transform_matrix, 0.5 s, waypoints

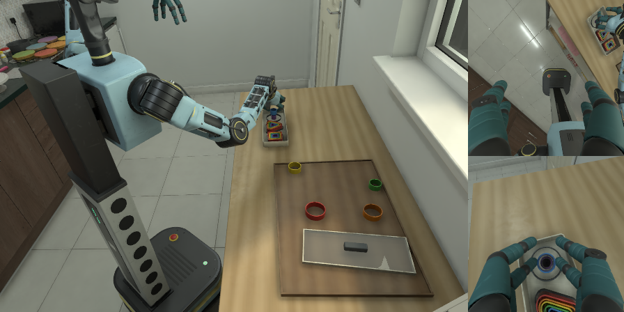R 684 -137 64, 58 26 -77, 41 -91 0, 27, tips 19 -21 131, 19 22 131, -19 22 132, -19 -21 131. L 437 168 477, 0 0 -100, 0 -100 0, 112, tips 19 66 131, 19 -66 131, -19 -66 131, -19 66 131. Base. Camera -335 -932 775, 54 59 -60, 68 -73 -10
right matrix: 0.700 0.412 0.584 0.684 0.317 -0.911 0.262 -0.137 0.640 0.002 -0.768 0.064; gripper: 0.027; thumb: 0.019 -0.021 0.131; index: 0.019 0.022 0.131; middle: -0.019 0.022 0.132; ring: -0.019 -0.021 0.131
left matrix: 1.000 0.001 -0.002 0.437 0.001 -1.000 0.000 0.168 -0.002 0.000 -1.000 0.477; gripper: 0.112; thumb: 0.019 0.066 0.131; index: 0.019 -0.066 0.131; middle: -0.019 -0.066 0.131; ring: -0.019 0.066 0.131
base: 0.000 0.000 0.000

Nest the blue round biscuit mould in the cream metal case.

right matrix: 0.697 0.408 0.589 0.685 0.312 -0.913 0.263 -0.136 0.645 0.001 -0.764 0.056; middle: -0.019 0.018 0.130; ring: -0.019 -0.018 0.130
left matrix: 1.000 0.001 -0.001 0.437 0.001 -1.000 0.000 0.169 -0.001 0.000 -1.000 0.477
base: 0.000 0.000 0.001
